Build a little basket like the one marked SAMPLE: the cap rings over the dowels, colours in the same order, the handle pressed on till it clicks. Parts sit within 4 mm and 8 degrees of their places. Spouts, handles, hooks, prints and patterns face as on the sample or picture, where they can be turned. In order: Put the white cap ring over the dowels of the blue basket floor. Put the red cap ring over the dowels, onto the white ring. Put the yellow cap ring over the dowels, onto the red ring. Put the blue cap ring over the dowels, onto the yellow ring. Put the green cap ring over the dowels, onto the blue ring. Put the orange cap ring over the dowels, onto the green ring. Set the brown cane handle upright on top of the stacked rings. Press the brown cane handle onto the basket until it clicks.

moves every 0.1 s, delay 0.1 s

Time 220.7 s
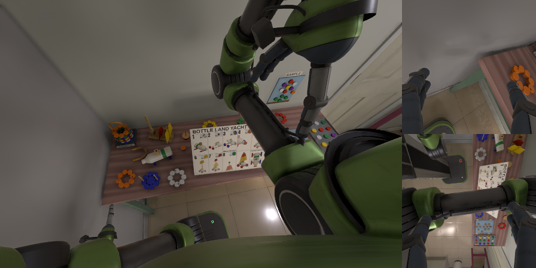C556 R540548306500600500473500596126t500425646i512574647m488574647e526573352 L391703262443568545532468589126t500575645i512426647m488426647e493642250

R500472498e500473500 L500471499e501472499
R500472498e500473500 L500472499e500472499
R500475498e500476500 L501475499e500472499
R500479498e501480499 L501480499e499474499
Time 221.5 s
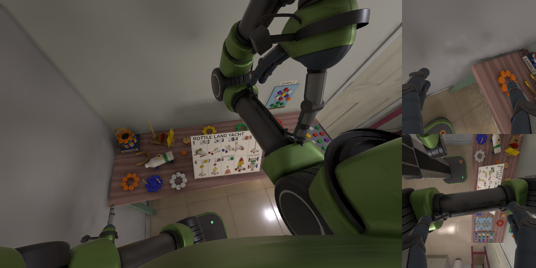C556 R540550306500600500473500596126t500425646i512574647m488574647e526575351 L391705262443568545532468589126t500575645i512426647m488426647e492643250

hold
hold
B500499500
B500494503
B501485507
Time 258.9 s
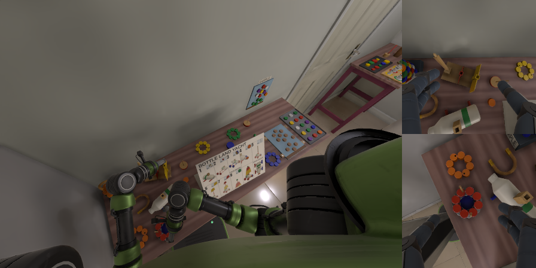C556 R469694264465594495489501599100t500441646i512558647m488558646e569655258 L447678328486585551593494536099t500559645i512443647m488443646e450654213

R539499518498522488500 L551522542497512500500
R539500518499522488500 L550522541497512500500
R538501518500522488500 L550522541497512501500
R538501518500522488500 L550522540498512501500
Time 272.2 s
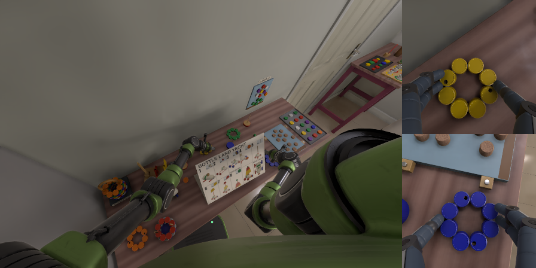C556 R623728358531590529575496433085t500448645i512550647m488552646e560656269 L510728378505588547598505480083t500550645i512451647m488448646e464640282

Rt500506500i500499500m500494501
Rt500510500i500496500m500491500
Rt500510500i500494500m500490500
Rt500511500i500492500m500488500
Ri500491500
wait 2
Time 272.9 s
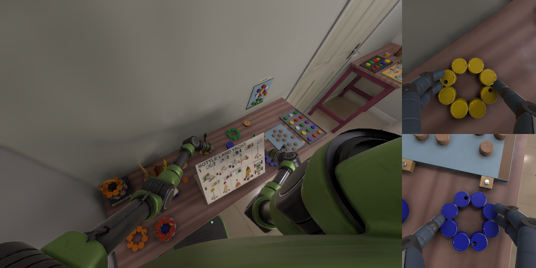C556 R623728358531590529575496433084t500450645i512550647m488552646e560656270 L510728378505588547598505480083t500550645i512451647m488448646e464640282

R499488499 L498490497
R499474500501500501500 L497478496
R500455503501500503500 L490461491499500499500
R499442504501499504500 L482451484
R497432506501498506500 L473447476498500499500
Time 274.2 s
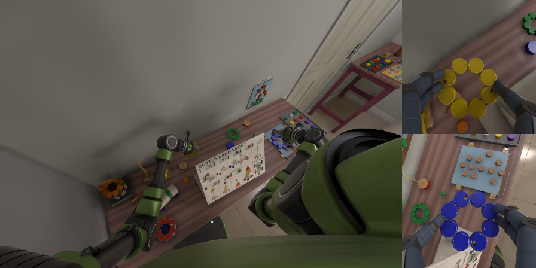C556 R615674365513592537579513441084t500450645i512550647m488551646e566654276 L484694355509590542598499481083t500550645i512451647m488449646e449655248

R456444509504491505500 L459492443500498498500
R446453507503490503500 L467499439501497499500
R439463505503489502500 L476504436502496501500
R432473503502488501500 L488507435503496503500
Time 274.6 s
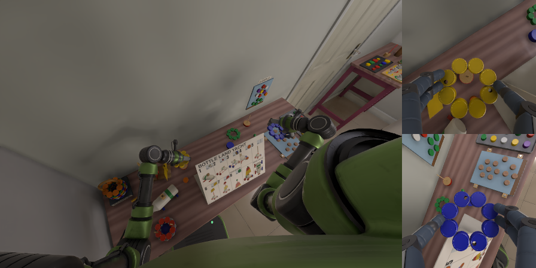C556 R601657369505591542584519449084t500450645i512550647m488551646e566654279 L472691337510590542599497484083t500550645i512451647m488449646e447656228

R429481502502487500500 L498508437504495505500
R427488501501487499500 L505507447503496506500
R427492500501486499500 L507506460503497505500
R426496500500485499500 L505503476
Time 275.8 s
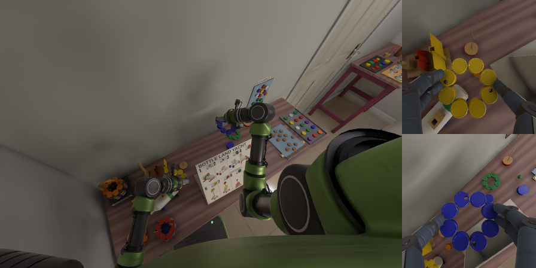C556 R533651370490591540599514493084t500450645i512550647m488551646e554655278 L472694314501588547599504489083t500550645i512451647m488449646e444652204

hold
hold
hold
R500499499500499500500
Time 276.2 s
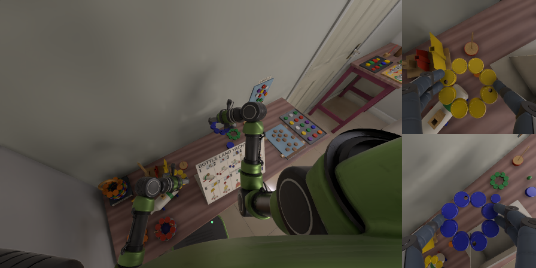C556 R528651370488591539599514496084t500450645i512550647m488551646e553655278 L472694314501588547599504489083t500550645i512451647m488449646e444652204

hold
hold
hold
B498498503
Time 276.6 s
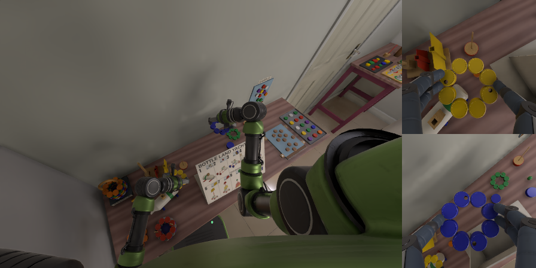C556 R528651370488591539599514497084t500450645i512550647m488551646e553655279 L472694314501588547599504489083t500550645i512451647m488449646e444652204

B494494512
B487486525
B480479539
B473471551
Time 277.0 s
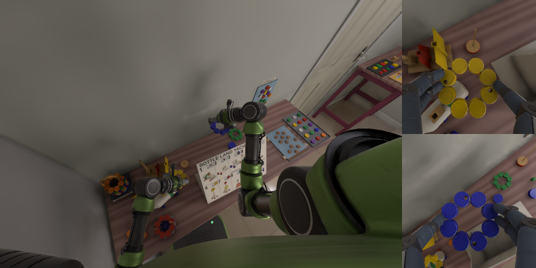C556 R529651369488591539599514497084t500450645i512550647m488551646e555655277 L473695313502588547599504489083t500550645i512451647m488449646e446652203

B468466561
B464460569
B462457575
B460455579
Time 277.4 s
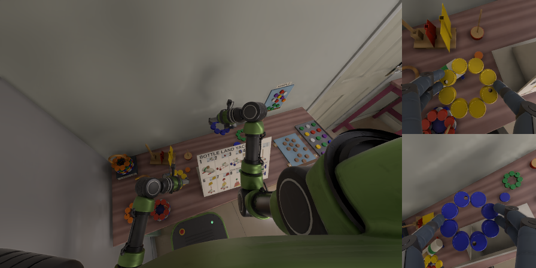C556 R528651370488591539599514497084t500450645i512550647m488551646e554655279 L472694314502588547599504489083t500550645i512451647m488449646e444652205

B460455580
B461456578
B464458574
B467462567
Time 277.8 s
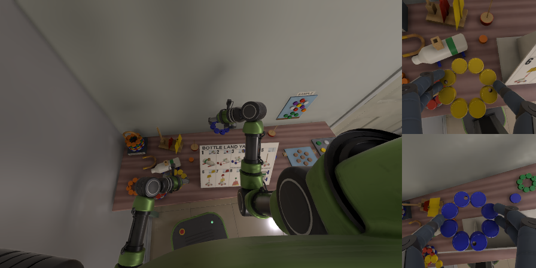C556 R528651370488591539599514497084t500450645i512550647m488551646e553655279 L472694315501588547599504489083t500550645i512451647m488449646e444652205

B470467558
B475474548
B481481536
B489488522
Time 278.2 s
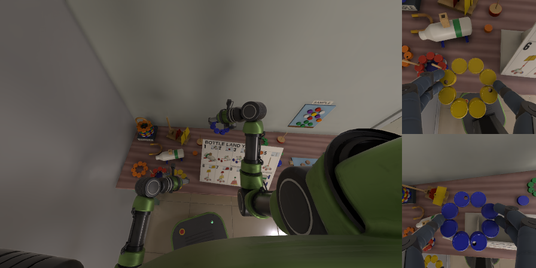C556 R528651370488591539599514497084t500450645i512550647m488551646e552655280 L471694315501588547599504489083t500550645i512451647m488449646e442652205

B495495509
hold
hold
hold
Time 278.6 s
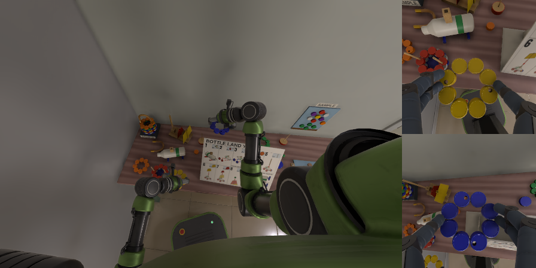C556 R528651370488591539599514497084t500450645i512550647m488551646e553655278 L472694314501588547599504489083t500550645i512451647m488449646e444652204

hold
R502499497
hold
hold
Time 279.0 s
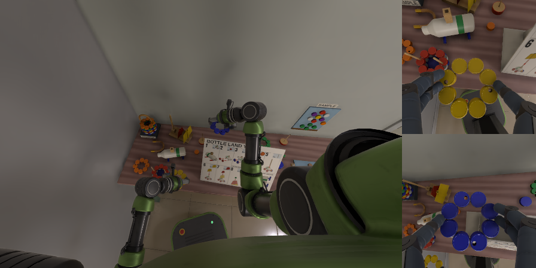C556 R528651370488591539599514497084t500450645i512550647m488551646e553655279 L472694314501588547599504489083t500550645i512451647m488449646e444652204

hold
hold
hold
hold
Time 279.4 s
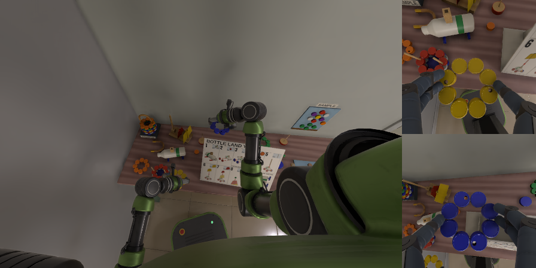C556 R528651370488591539599514497084t500450645i512550647m488551646e553655278 L472694314501588547599504489083t500550645i512451647m488449646e444652204

hold
L490500505
L478502513
L463503522
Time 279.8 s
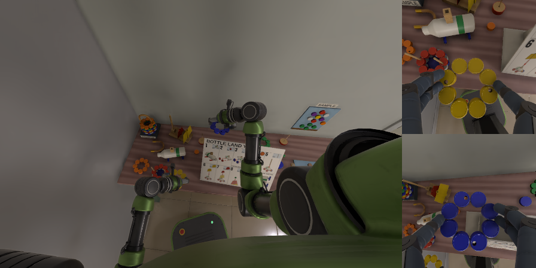C556 R528651370488591539599514497084t500450645i512550647m488551646e553655279 L469695316501588547599504489083t500550645i512451647m488449646e445652206

L453504528
L446504532500500501500
L445505532
L450505529
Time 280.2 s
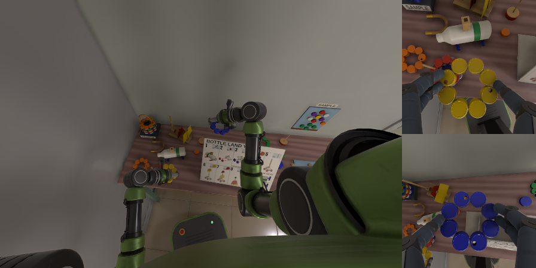C556 R528651370488591539599514497084t500450645i512550647m488551646e553655278 L454696326501588547599504489083t500550645i512451647m488449646e450655216

L458506524
L469509517
L479512511500499501500
L489514505
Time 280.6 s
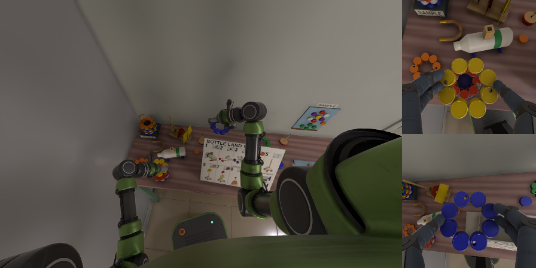C556 R528651370488591539599514497084t500450645i512550647m488551646e553655278 L442699332501588547599504489083t500550645i512451647m488449646e449656226

L495515502
L499516500
L500517499
L500521499
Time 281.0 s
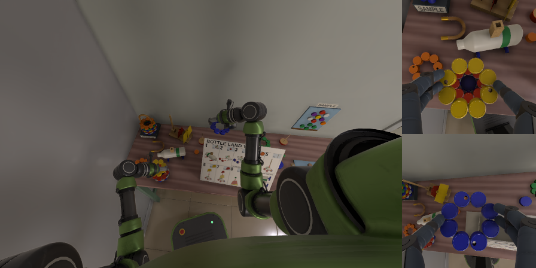C556 R528651370488591539599514497084t500450645i512550647m488551646e553655278 L441704333500588547599505490083t500550645i512451647m488449646e449656226

L500527499
L500531499
L500533499
L500528499
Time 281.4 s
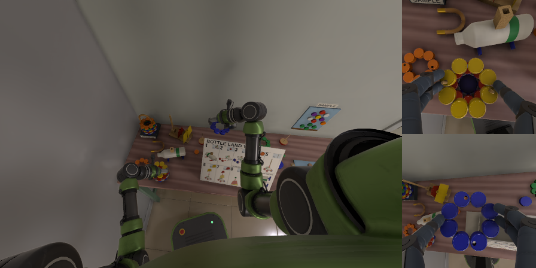C556 R528651370488591539599514497084t500450645i512550647m488551646e553655278 L441714333500588547599505490083t500550645i512451647m488449646e449656227

L500521499t500491501i500507500m500508501
L500512499t500497500i500502500m500503500
Lt500501500i500499500m500499500
Lt500502500i500498500m500498500
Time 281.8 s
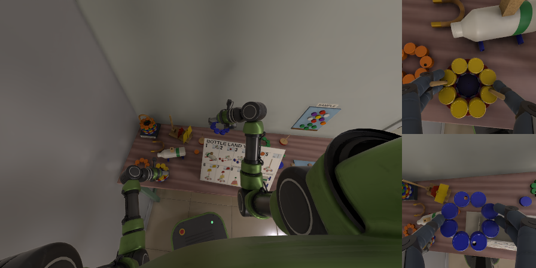C556 R528651370488591539599514497084t500450645i512550647m488551646e553655278 L441719333500588547599505490085t500551645i512451647m488448646e449656227

Lt500503500i500496500m500497500
Lt500504500i500495500m500496500
Lt500505500m500495500
Lm500499500
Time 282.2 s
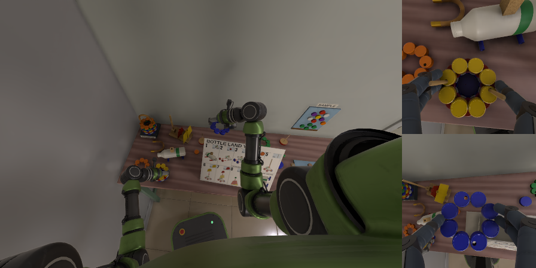C556 R528651370488591539599514497084t500450645i512550647m488551646e553655278 L441719333500588547599505490093t500555645i512446647m488443646e449656227

Lt500502500
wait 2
R491499494501496499500 L500489499t500502500i500496499m500498500
R480498489502492498500 L500477499
R465498481504486497500 L500460499t500502500i500497500
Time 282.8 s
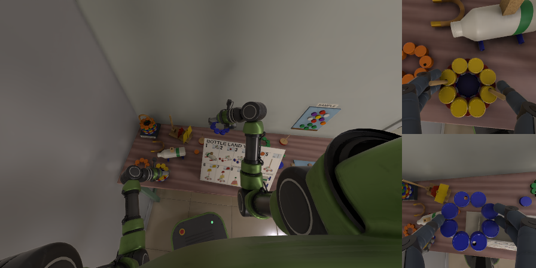C556 R527651369488591539599514499084t500450645i512550647m488551646e553655278 L441718333500588547599505490097t500558645i512444647m488443646e449656227

R455498475505483496500 L500448497
R448499471506480496500 L500444486499501502500
R446501470506478496500 L500448473497501504500
R446504470505477496500 L500463457494501506500
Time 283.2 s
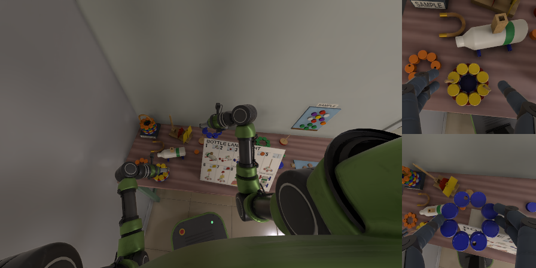C556 R513651362484589542598509518084t500450645i512550647m488551646e551655274 L441702331500589546599506489100t500559645i512442647m488442646e450656224

R448509470505477496500 L500478445492501507500
R451515470504477496500 L500492437491501508500
R454521472503477496500 L500500434491501509500
R457527473502476496500 L500506433491502509500
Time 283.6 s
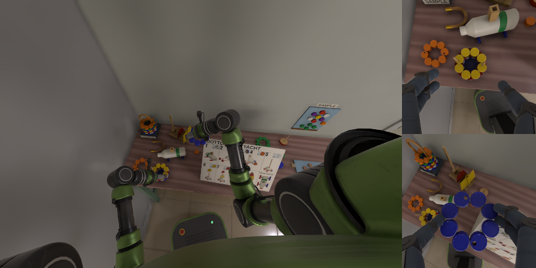C556 R496654353478588542590502543084t500450645i512550647m488551646e550656271 L440695314493592539598513487100t500559645i512442647m488442646e454653211

R460533475501476496500 L500509434490502509500
R463538476501476497500 L500511434489502508500
R466540478500476498500 L499512435489502508500
R468542478500476498500 L499513434489502508500
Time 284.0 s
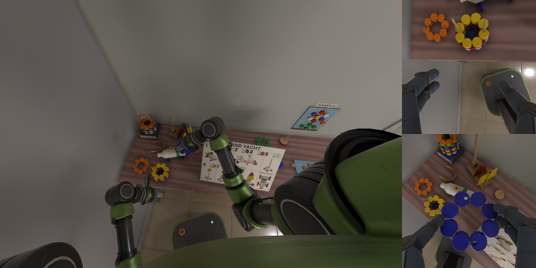C556 R483665345472589537576497565084t500450645i512550647m488551646e549656270 L440698293485594529596521484100t500559645i512442647m488442646e459648196

R469542479500476498500 L499513435489502508500
R470543479500476498500 L499513437489502508500
R472542481500476498500 L499511441489502507500
R474540482500477499500 L499509451490502506500
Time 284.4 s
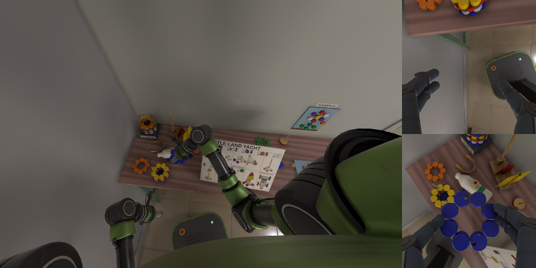C556 R472679338465589529556495583084t500450645i512550647m488551646e548656270 L439703272477596518594527479100t500559645i512442647m488442646e465640183

R476537484500478499500 L500507463492501504500
R481529487500482499500 L500504478
R486522490499487499500
R492513494499492500500
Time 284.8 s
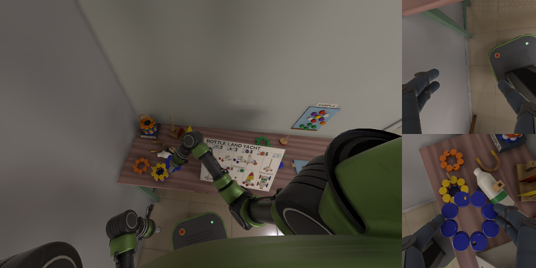C556 R465690334461590520535495593084t500450645i512550647m488551646e545655273 L439705261473596511592529475100t500559645i512442647m488442646e467636178

hold
hold
hold
hold
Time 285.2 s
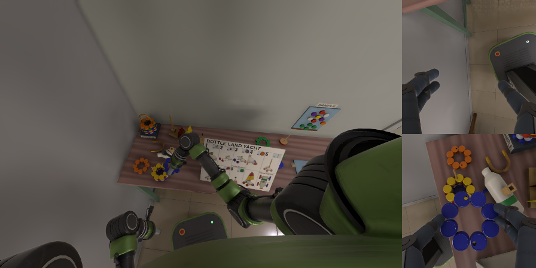C556 R463693332460590517531495595084t500450645i512550647m488551646e545655273 L439705260473596510592529475100t500559645i512442647m488442646e467636178

hold
hold
R501499500 L501501500
R502499500
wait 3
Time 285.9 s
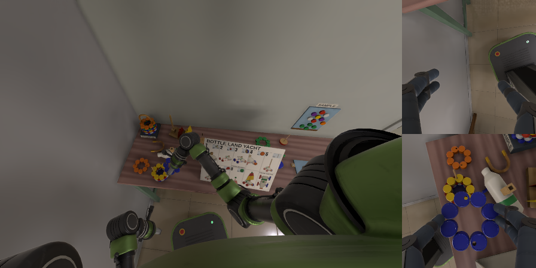C556 R463693332460590517531496595084t500450645i512550647m488551646e545655273 L439705260473596510592529475100t500559645i512442647m488442646e466636178

R489502500
R476504500
R459507500501500499500
R450510500
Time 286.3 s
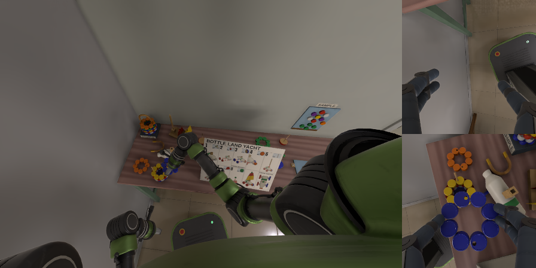C556 R457694333460590517531495595084t500450645i512550647m488551646e542655276 L439705260473596511592529475100t500559645i512442647m488442646e466636178

R449510500
R456511500
R468512500
R479514499
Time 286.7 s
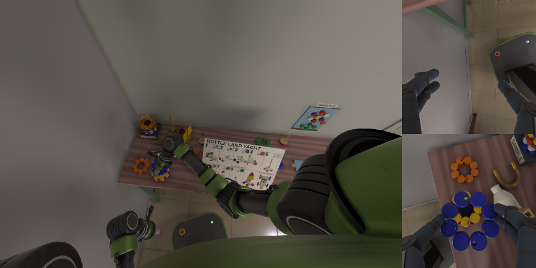C556 R443698333461590518531494595084t500450645i512550647m488551646e533652281 L439705260473596510592529475100t500559645i512442647m488442646e467636178

R489515499
R496515499
R500515499
R501515499
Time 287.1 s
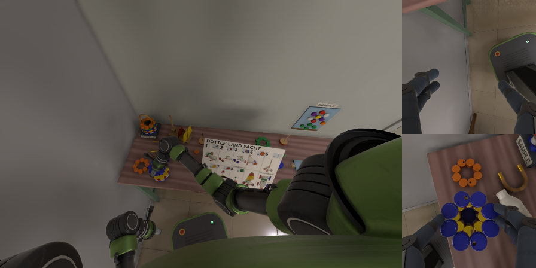C556 R439703333461590518531494595084t500450645i512550647m488551646e531651282 L439705260473596510592529475100t500559645i512442647m488442646e466636178

R501518499
R501521499
R501525500
R501527500
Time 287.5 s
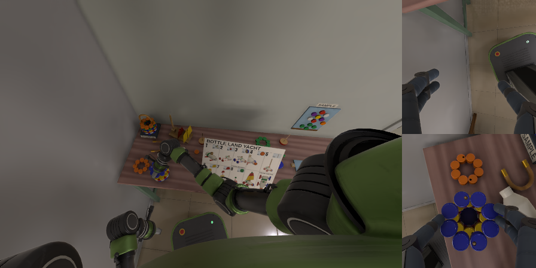C556 R440710333461590518531495595084t500450645i512550647m488551646e531651282 L439705260473596510592529475100t500559645i512442647m488442646e467636178

R501524500
R501518499t500508501i500494500m500492500
R501510499t500503500i500498500m500497500
Rt500499500i500501500m500501500
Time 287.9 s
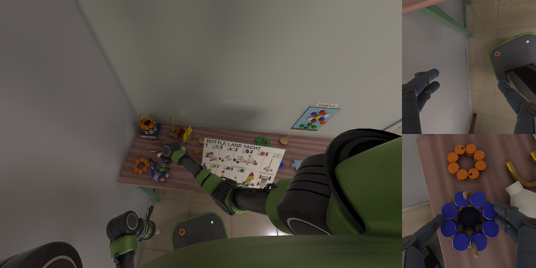C556 R440716333461590518531495595084t500449645i512550647m488552646e531651283 L439705260473596510592529475100t500559645i512442647m488442646e467636178

Rt500498500i500502500m500502500
Rt500497500i500504500m500503500
Rt500496500i500505500m500504500
Rt500495500m500504500
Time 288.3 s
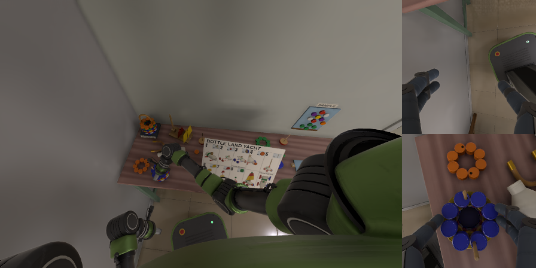C556 R440717333461590518531494595091t500446645i512553647m488555646e531651283 L439705260473596510592529475100t500559645i512442647m488442646e466636178

Rt500497500m500501500
hold
hold
R500487499t500498500i500503499m500502500
R500473500
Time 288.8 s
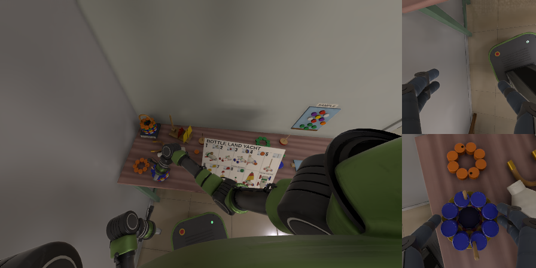C556 R440716333461590518531495595096t500443645i512556647m488556646e531651283 L439705260473596510592529475100t500559645i512442647m488442646e467636178

R502455501t500498500
R506443504500502500500i500501500
R516439512499506501500
R527442521498511501500
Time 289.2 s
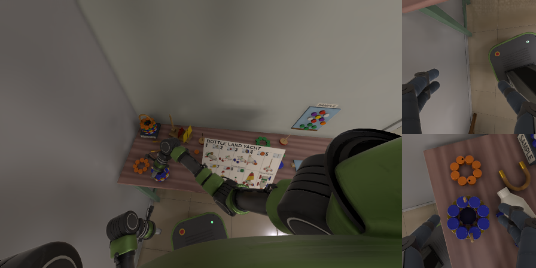C556 R441700334461590519533495594100t500441645i512558646m488558646e532652282 L439705260473596510592529475100t500559645i512442647m488442646e467636178

R539452530497516502500
R546460536496519502500
R551469540496521503500
R553474542496522503500
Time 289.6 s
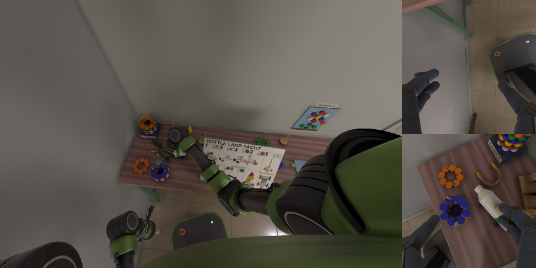C556 R454686345463590522550499587100t500441645i512558646m488558646e537653282 L439705260473596510592529475100t500559645i512442647m488442646e466636178

R554477543497523504500
R554479544497523504500
R555481544496523504500
R555482544496523505500
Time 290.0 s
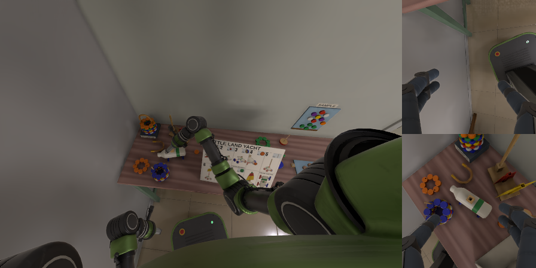C556 R469680358465590527568505573100t500441645i512558646m488558646e541653283 L439705260473596510592529475100t500559645i512442647m488442646e466636178

R554483543497523505500
R552484540497522505500
R544487533498518504500
R533489525498514503500
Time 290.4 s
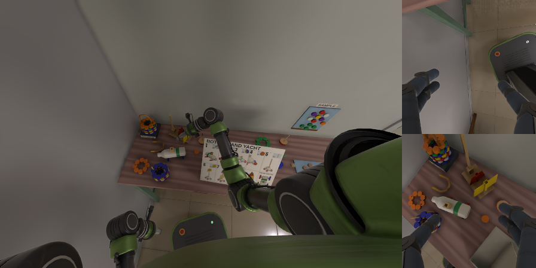C556 R488674373467589532585513552100t500441645i512558646m488558646e546653286 L439705260473596510592529475100t500559645i512442647m488442646e466636178

R520493515
R509496507500504501500
hold
hold
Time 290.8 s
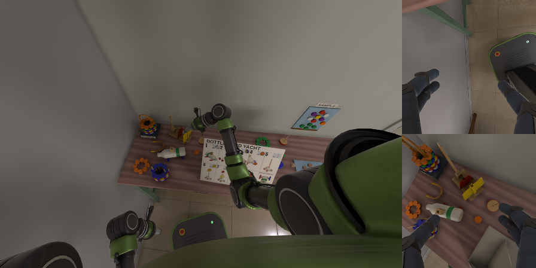C556 R493672377468588534588515546100t500441645i512558646m488558646e547653287 L439705260473596510592529475100t500559645i512442647m488442646e466636178

hold
hold
hold
R500499498
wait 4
B500495497
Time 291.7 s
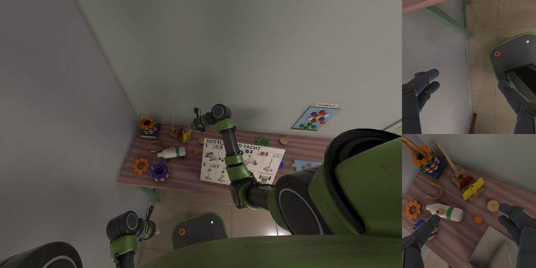C556 R493672377468588534588515546100t500441645i512558646m488558646e547653287 L439705260473596510592529475100t500559645i512442647m488442646e466636178

B501485492
B502473486
B503462481
B503453476
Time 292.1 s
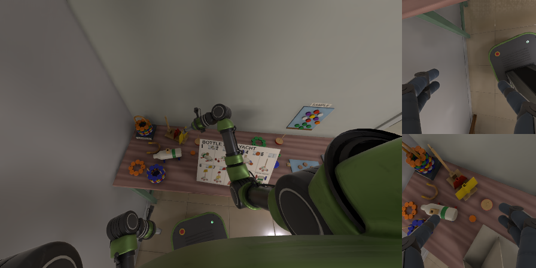C556 R494672377468588534588514546100t500441645i512558646m488558646e550653288 L441706261473596511592529475100t500559645i512442647m488442646e468636179

B503445472
B503440468
B503436466
B503433465
